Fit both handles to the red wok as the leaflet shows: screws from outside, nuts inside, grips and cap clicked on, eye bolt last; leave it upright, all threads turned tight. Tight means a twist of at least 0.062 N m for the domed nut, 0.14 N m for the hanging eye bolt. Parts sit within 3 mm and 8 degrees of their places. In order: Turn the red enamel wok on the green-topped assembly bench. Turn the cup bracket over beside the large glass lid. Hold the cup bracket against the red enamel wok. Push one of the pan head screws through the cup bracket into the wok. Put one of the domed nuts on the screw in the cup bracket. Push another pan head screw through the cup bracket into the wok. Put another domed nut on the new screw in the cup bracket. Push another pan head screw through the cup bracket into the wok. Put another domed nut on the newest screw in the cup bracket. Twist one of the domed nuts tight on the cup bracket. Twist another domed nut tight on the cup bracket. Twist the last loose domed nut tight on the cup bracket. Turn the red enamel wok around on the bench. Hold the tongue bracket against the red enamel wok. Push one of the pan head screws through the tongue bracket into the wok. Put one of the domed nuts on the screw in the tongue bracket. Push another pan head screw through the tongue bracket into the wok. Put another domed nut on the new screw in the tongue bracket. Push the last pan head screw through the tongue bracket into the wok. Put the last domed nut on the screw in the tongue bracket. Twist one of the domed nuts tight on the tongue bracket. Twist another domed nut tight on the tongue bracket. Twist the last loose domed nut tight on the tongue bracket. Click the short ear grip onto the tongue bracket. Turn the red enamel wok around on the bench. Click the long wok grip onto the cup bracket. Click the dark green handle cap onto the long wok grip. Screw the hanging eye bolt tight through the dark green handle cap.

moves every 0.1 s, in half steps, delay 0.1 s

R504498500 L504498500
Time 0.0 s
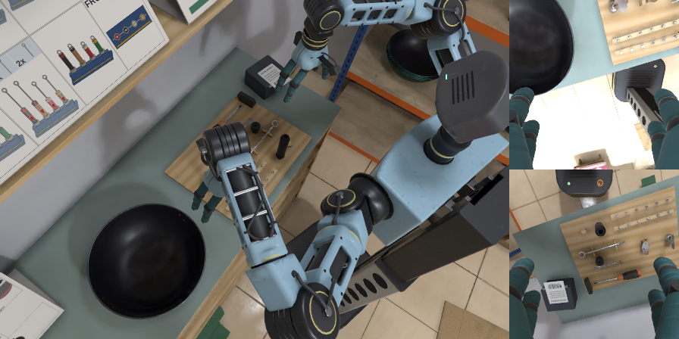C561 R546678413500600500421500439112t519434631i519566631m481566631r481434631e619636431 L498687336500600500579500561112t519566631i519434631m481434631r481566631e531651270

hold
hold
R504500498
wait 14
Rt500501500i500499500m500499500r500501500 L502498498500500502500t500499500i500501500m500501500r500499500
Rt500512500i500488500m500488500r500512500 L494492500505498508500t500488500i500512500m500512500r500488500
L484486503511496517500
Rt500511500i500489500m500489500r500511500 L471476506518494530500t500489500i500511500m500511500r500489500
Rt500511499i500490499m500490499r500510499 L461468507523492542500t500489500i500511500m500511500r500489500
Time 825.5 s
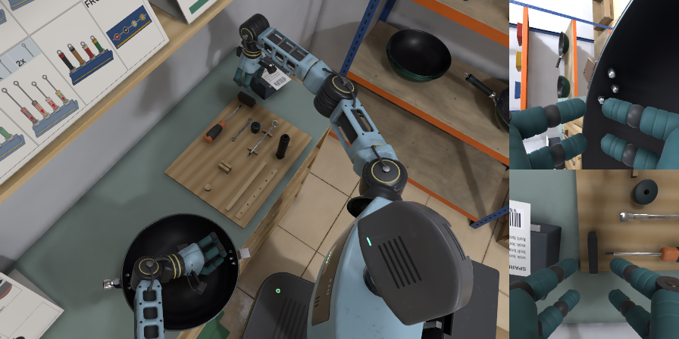C561 R516738463500600500442500419030t519477631i519523631m481523631r481477631e570686409 L499746321582542539471589466012t519514609i519486609m481486610r481514609e477694232

hold
hold
R502508496t500501500i500499500m500499500r500501500
R502520496t500508498i500489497m500488497r500512497
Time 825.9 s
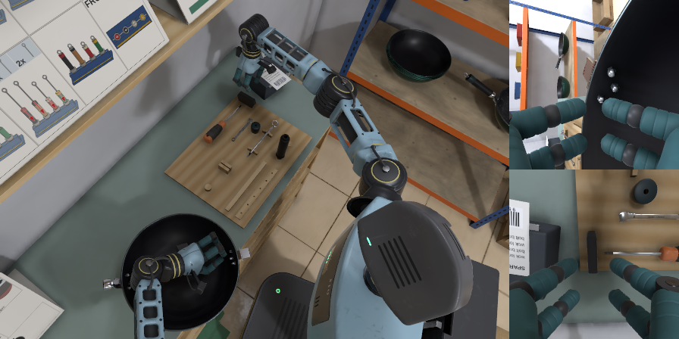C561 R515738463500600500442500418030t519477631i519523631m481523631r481477631e570686409 L499746321582542539471589466012t519514609i519486609m481486610r481514609e477694232

R504538496t500503500i500497500m500497500r500503500
R504552498t500509497i500486496m500486495r500515495
R504560498t500499501i500502501m500503501r500497501
R504562498t500498501
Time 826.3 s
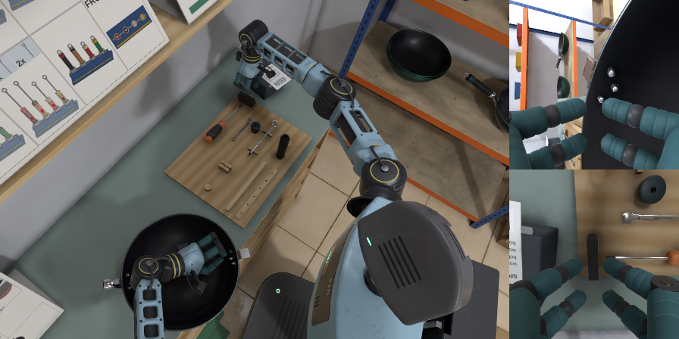C561 R516744463500600500442500419014t519484630i519514629m481514629r481486629e570688409 L499746321582542539471589466012t519514609i519486609m481486610r481514609e477694232

R502558496r500493502
R502550496
R502542496i500502501
R502534496502500500500
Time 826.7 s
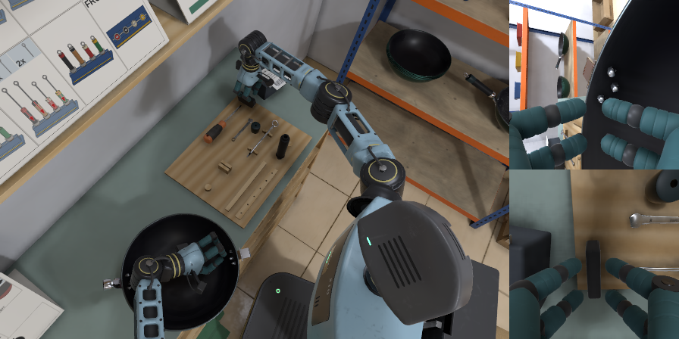C561 R516753463500600499442499418022t519481631i519518630m481519631r481481631e569691408 L499746321582542539471589466012t519514609i519486609m481486610r481514609e477694232

R502526496
R502520496
hold
R502504496
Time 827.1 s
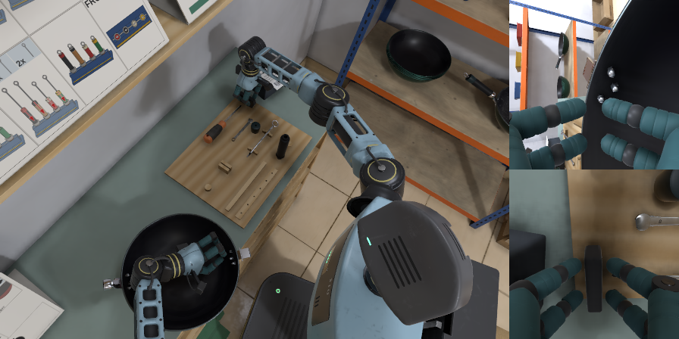C561 R516758463500600500442500418023t519481631i519520631m481520631r481480631e568693407 L499746321582542539471589466012t519514609i519486609m481486610r481514609e477694232

hold
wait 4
R502494496
hold
hold
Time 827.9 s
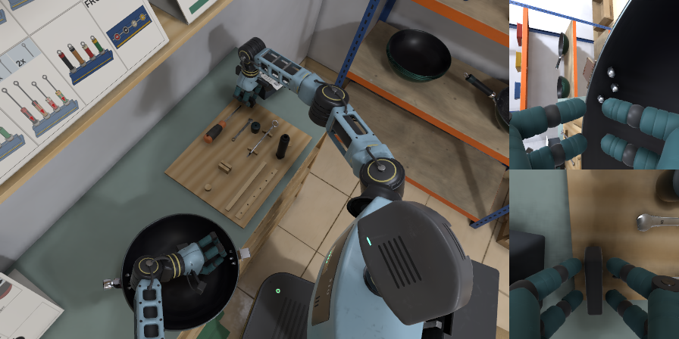C561 R516759463500600500442500418023t519481631i519520631m481520631r481480631e568693407 L499746321582542539471589466012t519514609i519486609m481486610r481514609e477694232

hold
hold
Rt500505500i500495500m500495500r500504500
hold
Rt500505500i500495500r500504500
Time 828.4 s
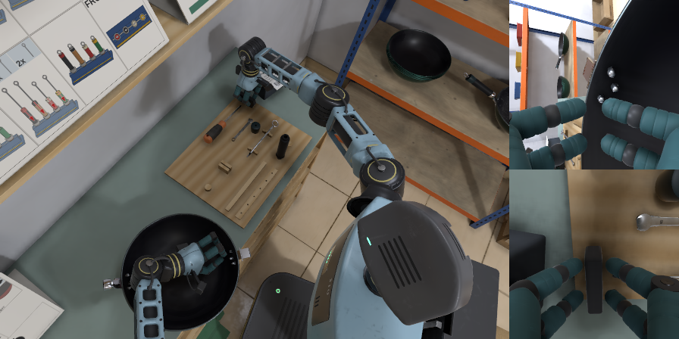C561 R516758463500600500442500418019t519483631i519518631m481518631r481482631e568693407 L499746321582542539471589466012t519514609i519486609m481486610r481514609e477694232

Rt500505500i500495500m500495500r500504500
Rt500501500i500494500m500495500r500504500
Ri500499500m500501500r500505500
Rt500514494i500480491m500481492r500518492
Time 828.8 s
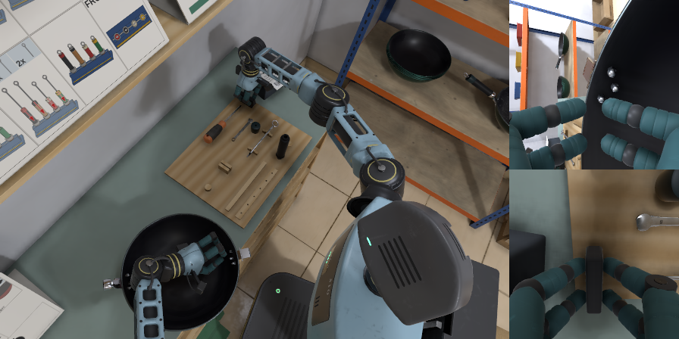C561 R516758463500600500442500418013t519485632i519515632m481514632r481485631e568693407 L499746321582542539471589466012t519514609i519486609m481486610r481514609e477694232

Rt500527485i500464476m500464477r500535477
Rt500534477i500454460m500454461r500544463
hold
Rt500531479
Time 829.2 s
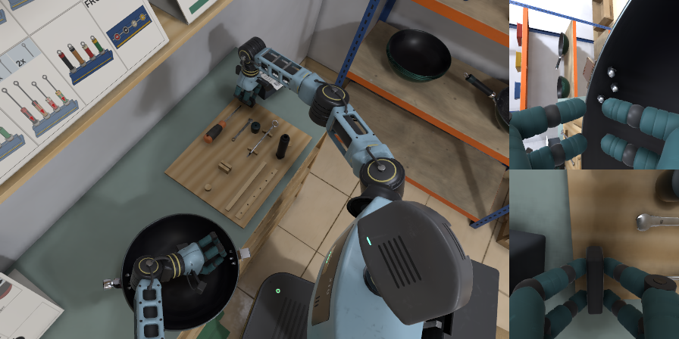C561 R516758463500600500442500418009t519488630i519513631m481513631r481488630e568693407 L499746321582542539471589466012t519514609i519486609m481486610r481514609e477694232

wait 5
R502496494
R502492494
R502482496
R502470496
R502454496
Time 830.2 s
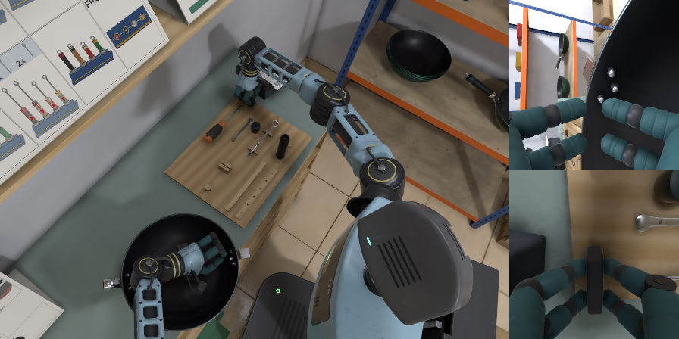C561 R516758463500600500442500418009t519488630i519513631m481513631r481488630e568693407 L499746321582542539471589466012t519514609i519486609m481486610r481514609e477694232

R502440496
R502436496
R502442496
R502458494
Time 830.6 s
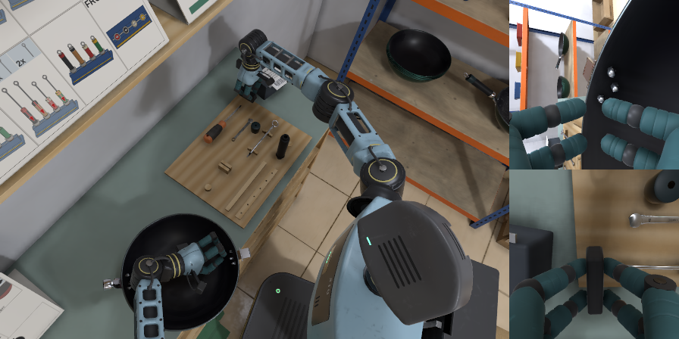C561 R516750463500600500442500418009t519488630i519513631m481513631r481488630e570690408 L499746321582542539471589466012t519514609i519486609m481486610r481514609e477694232

hold
R502488496
hold
hold
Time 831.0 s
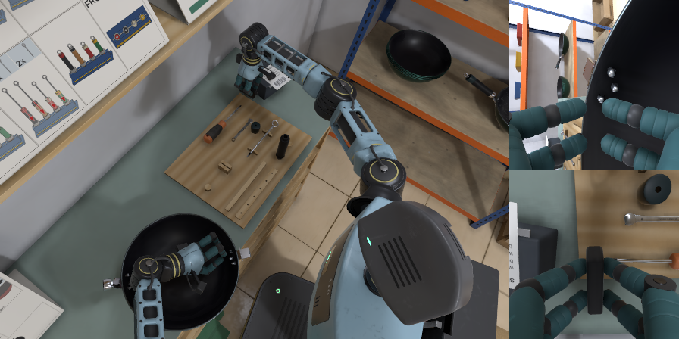C561 R516745463500600500442500418009t519488630i519513631m481513631r481488630e571689409 L499746321582542539471589466012t519514609i519486609m481486610r481514609e477694232

hold
R496496478494498502500
R488496455488496503500
R476494422477492506500t500530481i500454460m500455461
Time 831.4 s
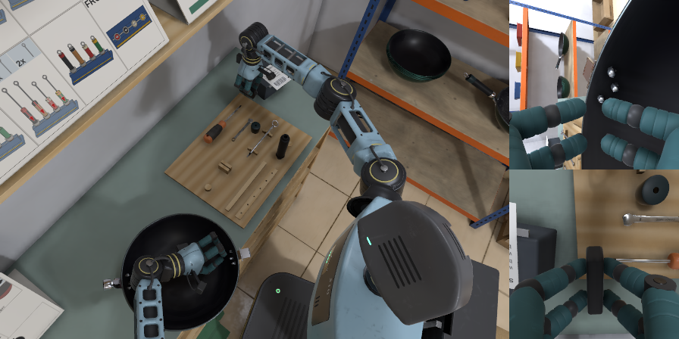C561 R516745462499600499442499418009t519488630i519513631m481513631r481488630e571688409 L499746321582542539471589466012t519514609i519486609m481486610r481514609e477694232

R470494397469490508500
R464492381463488509500
R464492373459488511500
R470488371457488511500
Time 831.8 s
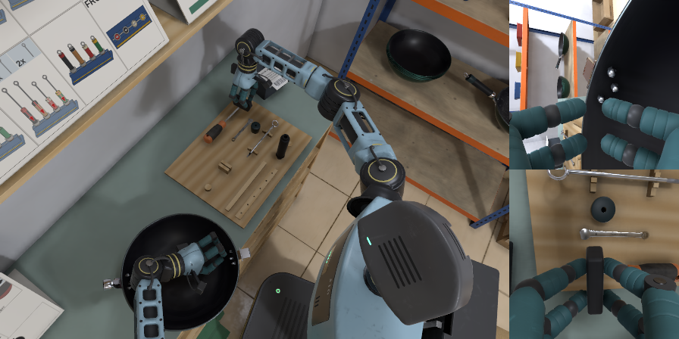C561 R511744449497599486446486417009t519488630i519513631m481513631r481488630e574690409 L499746321582542539471589466012t519514609i519486609m481486610r481514609e477694232

R479486368455490508500
R489484367454492504500
R497482365454494502500
R501482366452496500500
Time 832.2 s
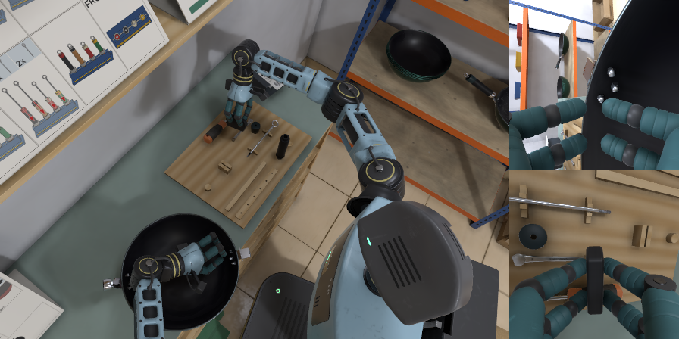C561 R507742426494592461452463420008t519488630i519513631m481513631r481488630e577692409 L499746321582542539471589466012t519514609i519486609m481486610r481514609e477694232

R505480366452496498500
R509476366450498498500
R515472369448500496500
R521468369448504492500
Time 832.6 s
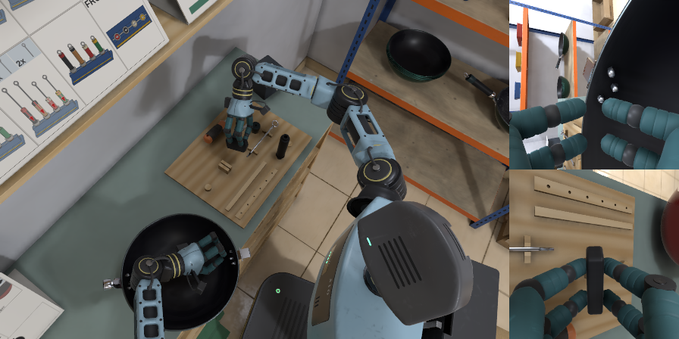C561 R507740407495581442453447430008t519488630i519513631m481513631r481488630e581695409 L499746321582542539471589466012t519514609i519486609m481486610r481514609e477694232

R526466372447504490500
R530464372447504488500
R532462374445504486500
R532458376445506484500
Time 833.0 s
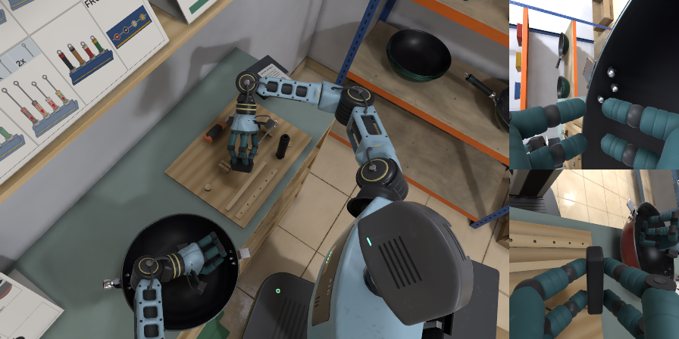C561 R511734384497560420448431450008t519488630i519513631m481513631r481488630e587696409 L499746321582542539471589466012t519514609i519486609m481486610r481514609e477694232

R534456380443510479500
R537452385442512475500
R539450389440514473500
R539448393438514471500
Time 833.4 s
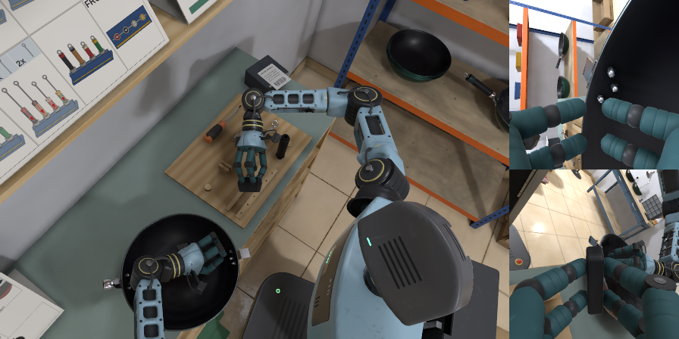C561 R517726364498534406438426475008t519488630i519513631m481513631r481488630e593696409 L499746321582542539471589466012t519514609i519486609m481486610r481514609e477694232

R538448397438514469500i500454459m500455460
R536450407439516465500
R531454418441518461500
R528458428441518457500
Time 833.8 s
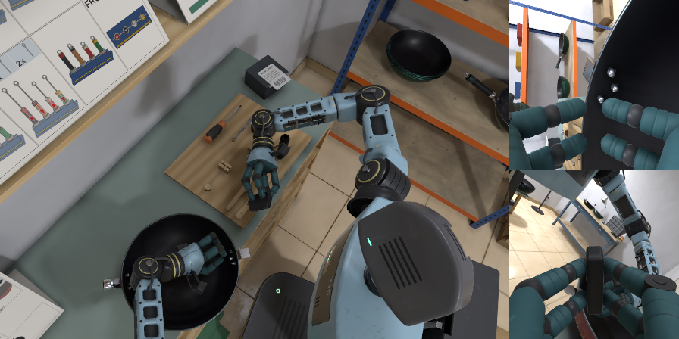C561 R522718348493502400425434504008t519488630i519513631m481513631r481488630e599694409 L499746321582542539471589466012t519514609i519486609m481486610r481514609e477694232

R525462436441518455500
R523466440441518455500
R520472445444518453500
R518482453446518451500
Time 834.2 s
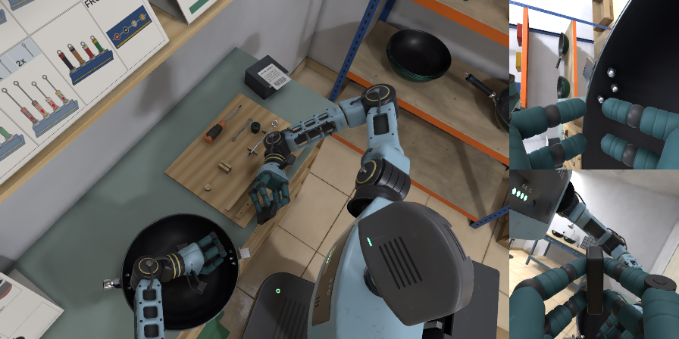C561 R526711338480474405413460529008t519488630i519513631m481513631r481488630e603693408 L499746321582542539471589466012t519514609i519486609m481486610r481514609e477694232

R515492463448518448500
R512500471448518446500
R508504475448518446500
R508512477448518446500
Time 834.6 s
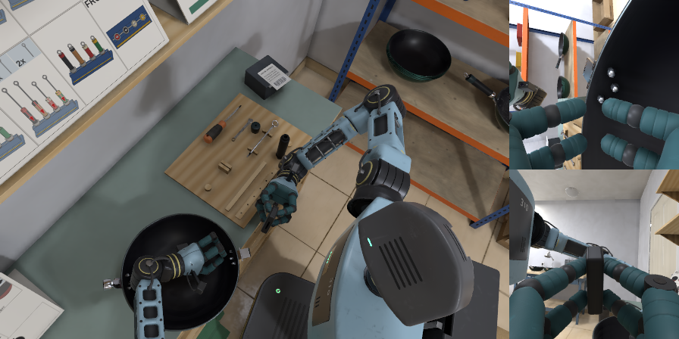C561 R528709333463458417410492544008t519488630i519513631m481513631r481488630e606692408 L499746321582542539471589466012t519514609i519486609m481486610r481514609e477694232

R508520479448516444500
R509532483451516442500t500529482m500455459
R509544487455516440500
R511554491455516438500
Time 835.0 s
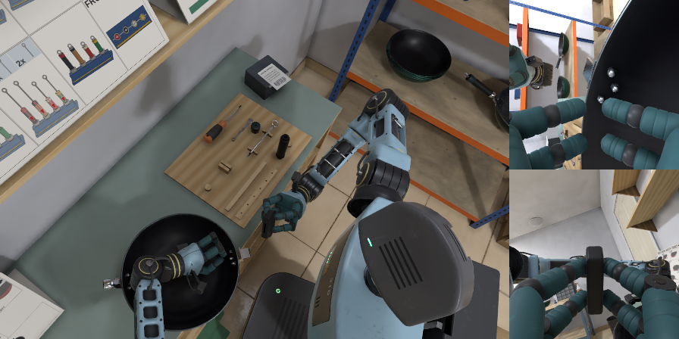C561 R528712331442451435419533548008t519488630i519513631m481513631r481488630e609695406 L499746321582542539471589466012t519514609i519486609m481486610r481514609e477694232

R511558491455516438500
R513564491453516438500
R517568489453516438500
R523576486455514438500
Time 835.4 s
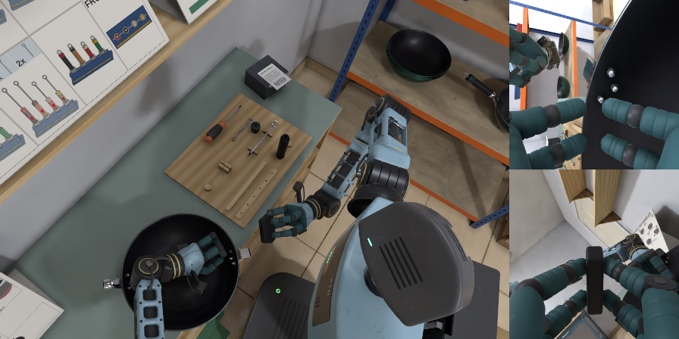C561 R529722330419463455444573540009t519488630i519513631m481513631r481488630e611698405 L499746321582542539471589466012t519514609i519486609m481486610r481514609e477694232

R529584484457512436500
R532588482457512436500
R532588482457512436500e511522485
R526580482461514443500e507524487
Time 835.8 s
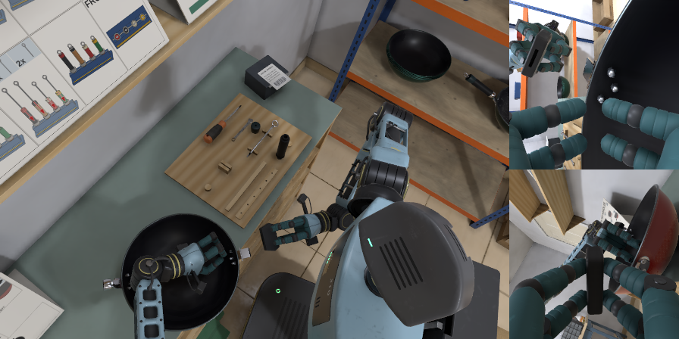C561 R533736328407484468476595522008t519488630i519513631m481513631r481488630e614702402 L499746321582542539471589466012t519514609i519486609m481486610r481514609e477694232

R513568483466514451500e505526486
R493546483479510466500
R475526484488506481500
R467510487
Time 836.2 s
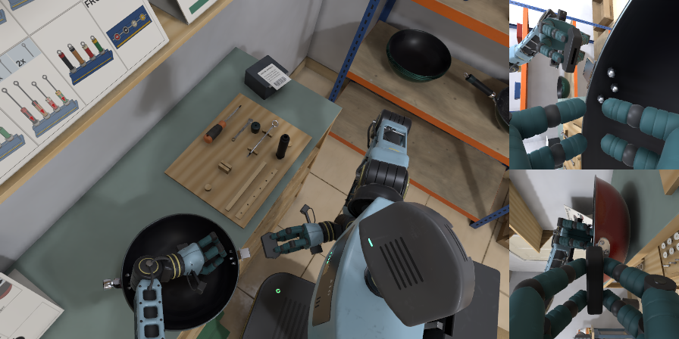C561 R534747326403503476502600505008t519488630i519513631m481513631r481488630e615707399 L499746321582542539471589466012t519514609i519486609m481486610r481514609e477694232

R471502490
R480500494
hold
R498498498
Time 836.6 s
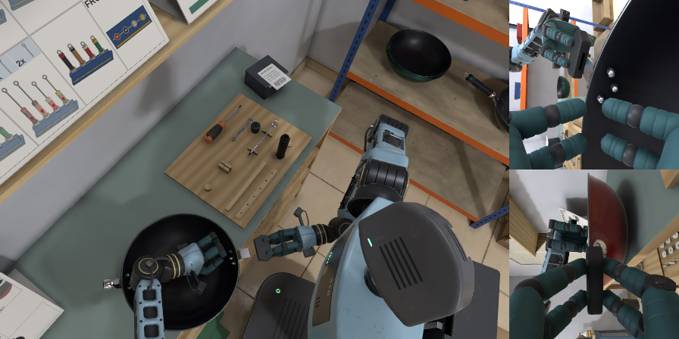C561 R530748324403505476504600503008t519488630i519513631m481513631r481488630e614711398 L499746321582542539471589466012t519514609i519486609m481486610r481514609e477694232

hold
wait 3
R502502500
hold
hold
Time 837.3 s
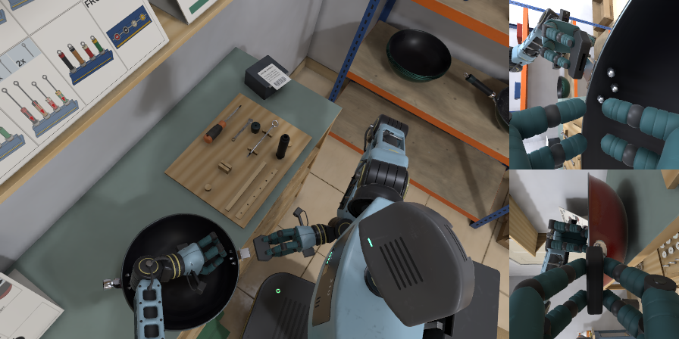C561 R530748325403505476504600503008t519488630i519513631m481513631r481488630e614711398 L499746321582542539471589466012t519514609i519486609m481486610r481514609e477694232

Rt500529483i500454458
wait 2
R494500498498500500500
R490502497496500498500
R488502497
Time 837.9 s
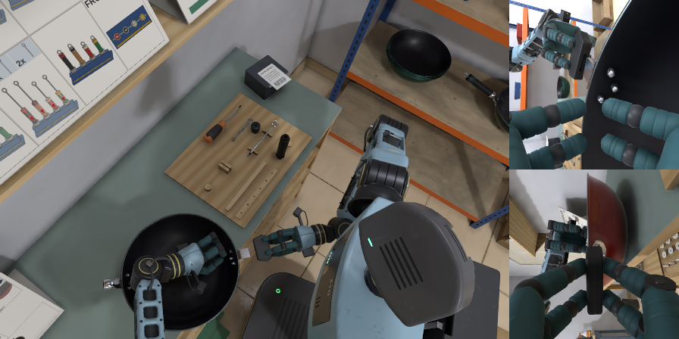C561 R529748325403505476504600503008t519488630i519513631m481513631r481488630e614711398 L499746321582542539471589466012t519514609i519486609m481486610r481514609e477694232

R490502497
R494500496
R496498496
R496498496
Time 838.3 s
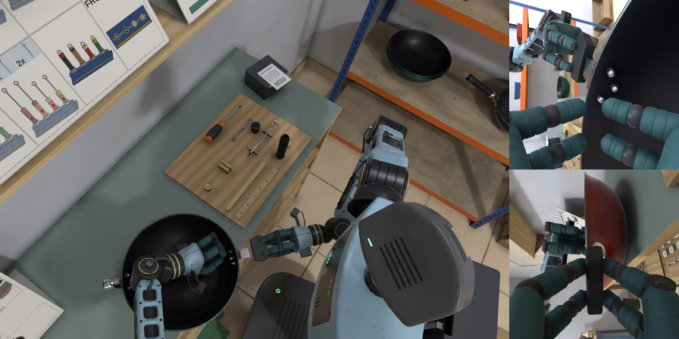C561 R527749324403505476505600502009t519488630i519513631m481513631r481488630e614712397 L499746321582542539471589466012t519514609i519486609m481486610r481514609e477694232

R496496496
hold
R496496496
R496498496
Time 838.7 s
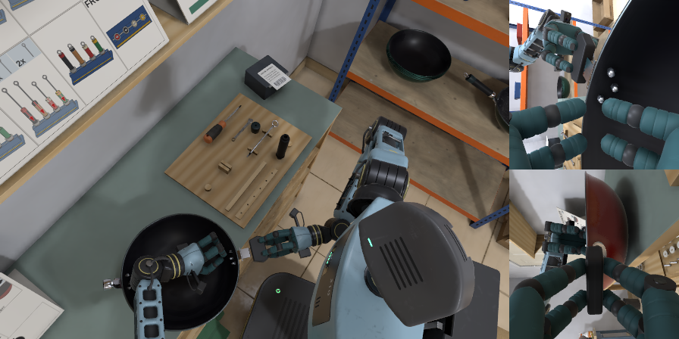C561 R527749324403506476505600502009t519488630i519513631m481513631r481488630e613713397 L499746321582542539471589466012t519514609i519486609m481486610r481514609e477694232

R496498496
R494500496
R494500498
R492500497
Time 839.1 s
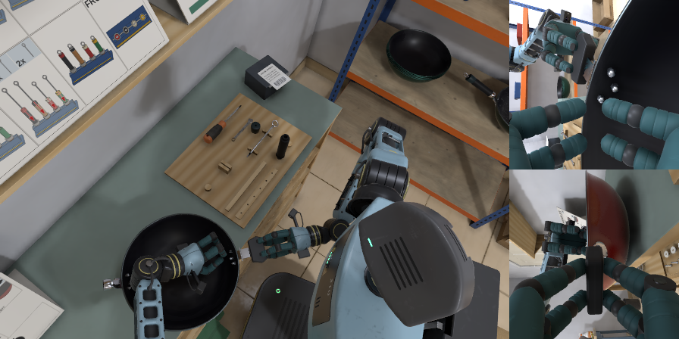C561 R526748323403505476505600502008t519488630i519513631m481513631r481488630e613713397 L499746321582542539471589466012t519514609i519486609m481486610r481514609e477694232

R490500497
R490502497
R488502497
hold
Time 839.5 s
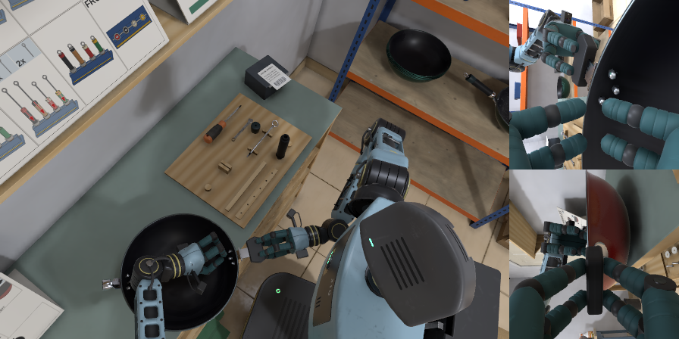C561 R525748323403505476505600501008t519488630i519513631m481513631r481488630e613714396 L499746321582542539471589466012t519514609i519486609m481486610r481514609e477694233

hold
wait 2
R500500498
R502500498
R504498496
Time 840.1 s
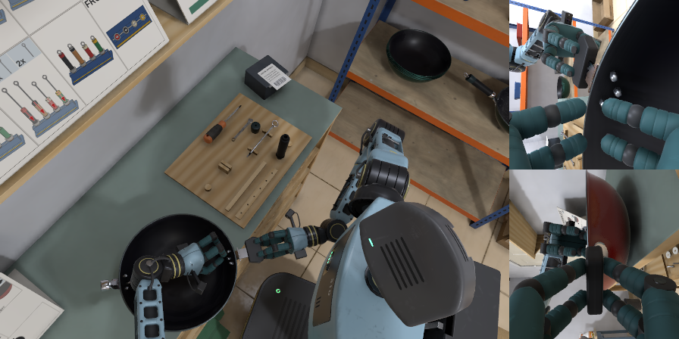C561 R524748323403505476505600501009t519488630i519513631m481513631r481488630e613715396 L499746321582542539471589466012t519514609i519486609m481486610r481514609e477694233

hold
Rt500528484m500455459
hold
hold
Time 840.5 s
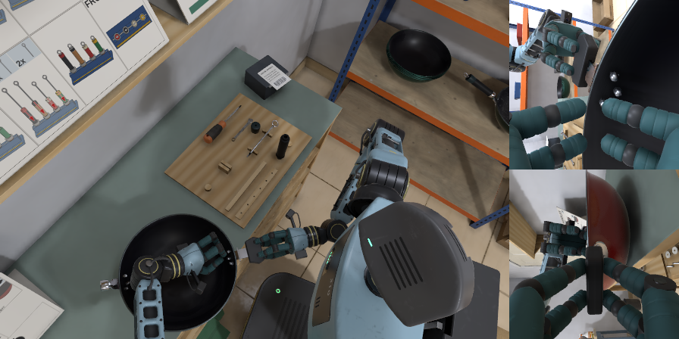C561 R524748323403505476505600502009t519488630i519513631m481513631r481488630e613715396 L499746321582542539471589466012t519514609i519486609m481486610r481514609e477694232

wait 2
R500498498
R498498498
hold
R496498498
R494498498
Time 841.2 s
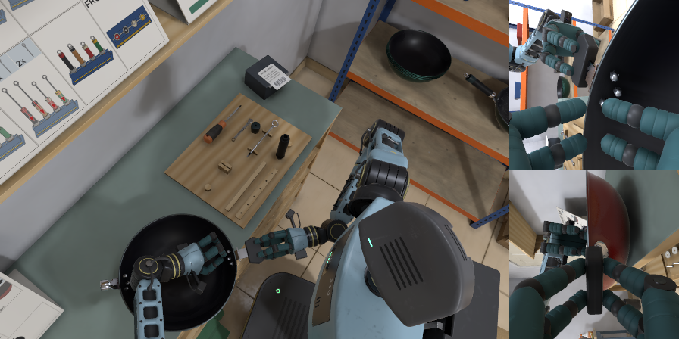C561 R524748323403506476505600502009t519488630i519513631m481513631r481488630e613715396 L499746321582542539471589466012t519514609i519486609m481486610r481514609e477694232

R492498495
R492498495
R492498495
R494500498
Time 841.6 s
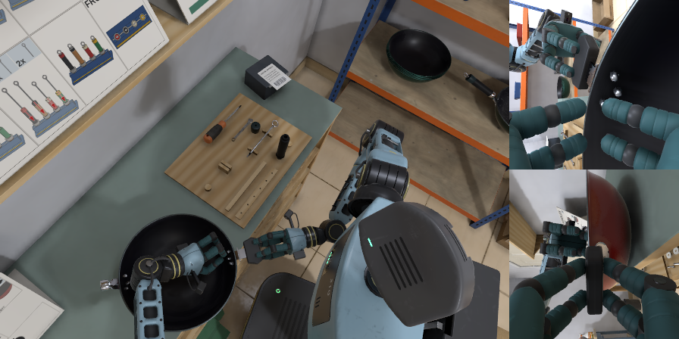C561 R522748322403505476505600502009t519488630i519513631m481513631r481488630e612716396 L499746321582542539471589466012t519514609i519486609m481486610r481514609e477694232

R496500498
hold
hold
hold
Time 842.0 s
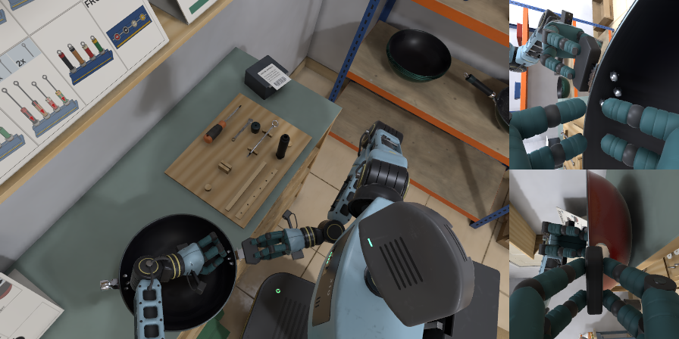C561 R521748322403506476505600502009t519488630i519513631m481513631r481488630e612716395 L499746321582542539471589466012t519514609i519486609m481486610r481514609e477694232

L502504498494498498500
L500510496484494497500
L500520496472488494500
L500528496462484493500
L500534494457480490500
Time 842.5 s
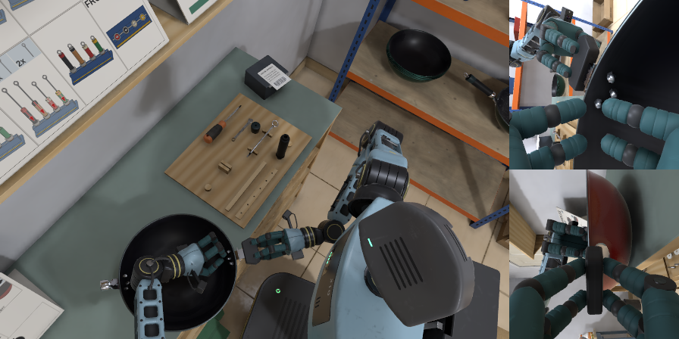C561 R521748322403506476505600502009t519488630i519513631m481513631r481488630e612716395 L499748321582543538474586457012t519514609i519486609m481486610r481514609e477694233

L500534494455480490500
L500528494460482493500
L500522496470486494500
L504514498485488493500
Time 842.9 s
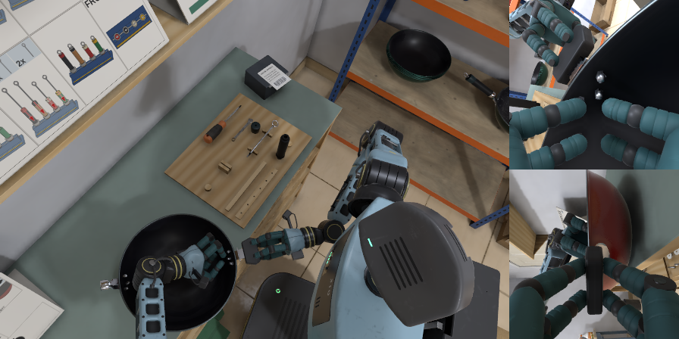C561 R521748322403506476505600502009t519488630i519513631m481513631r481488630e612716395 L499754320580548536484575436012t519514609i519486609m481486610r481514609e477693235

L508510499497490492500
L512506499503492492500
L512504499
L512504501
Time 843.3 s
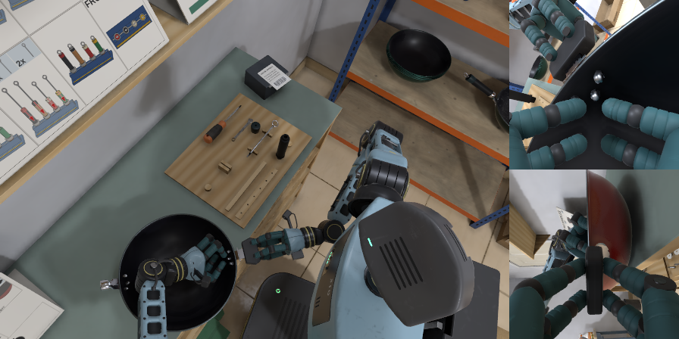C561 R521748322403506476505600502009t519488630i519513631m481513631r481488630e612716395 L500755320580546538491573432012t519514609i519486609m481486610r481514609e477694235

L512504501
L508502501502500500500
hold
hold
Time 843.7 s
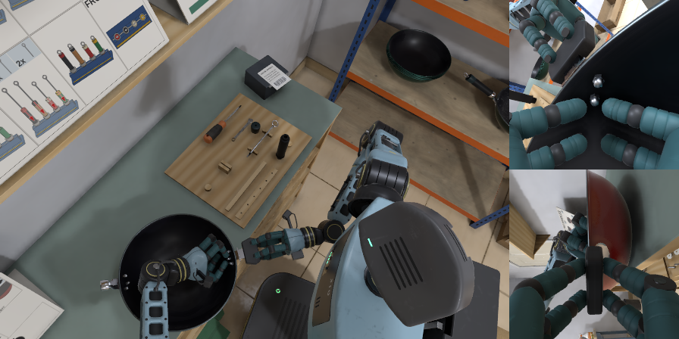C561 R521748322403506476505600502009t519488630i519513631m481513631r481488630e612716395 L501756321580545539492574433011t519514609i519486608m481486610r481514609e478695234

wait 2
Li500500501
L502500496
hold
Li500499501
hold
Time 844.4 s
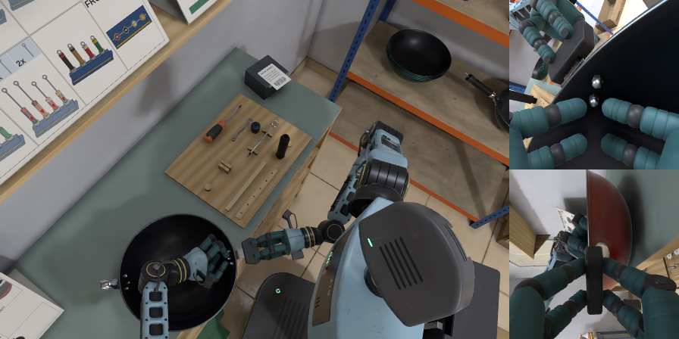C561 R521748322403506476505600502009t519488630i519513631m481513631r481488630e612716395 L501756320580545539492574433011t519514609i519486609m481486610r481514609e478695234

hold
Rt500528485i500454457m500455458 Lt500495500i500505500m500505500r500495500
hold
Lt500495500i500505500m500505500r500495500
Lt500495500i500505500m500505500r500495500
